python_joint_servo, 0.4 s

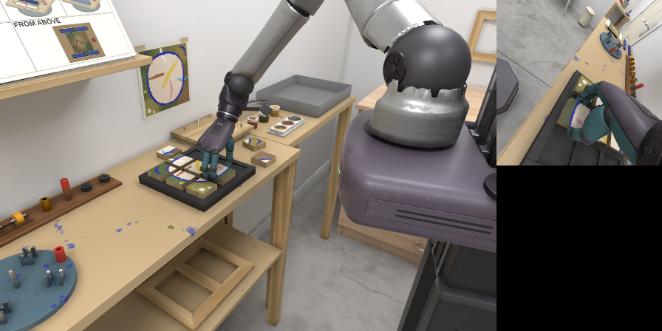R joints 56 66 28 90 7 41 -121, 464 -184 906, 0 -8 -100, 28 96 -8, 51, tips 14 14 124, 23 79 125, 6 80 125, -10 43 56, -22 42 51. Torso joints 847. Base. Camera 154 585 1385, 25 -84 -49, -95 -30 2
arm.servo_j([0.977, 1.152, 0.484, 1.566, 0.128, 0.708, -2.113])
arm.gripper.move(0.051)
arm.move_thumb(0.014, 0.014, 0.124)
arm.move_index(0.023, 0.079, 0.125)
arm.move_middle(0.006, 0.080, 0.125)
arm.move_ring(-0.010, 0.043, 0.056)
arm.move_little(-0.022, 0.042, 0.051)
torso.move(0.847)
base.move(0.000, 0.000, 0.000)

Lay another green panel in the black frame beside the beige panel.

arm.servo_j([0.962, 1.158, 0.474, 1.546, 0.127, 0.728, -2.095])
arm.gripper.move(0.036)
arm.move_thumb(0.016, 0.032, 0.122)
arm.move_index(0.023, 0.070, 0.124)
arm.move_middle(0.006, 0.071, 0.123)
arm.move_ring(-0.010, 0.042, 0.056)
arm.move_little(-0.021, 0.041, 0.051)
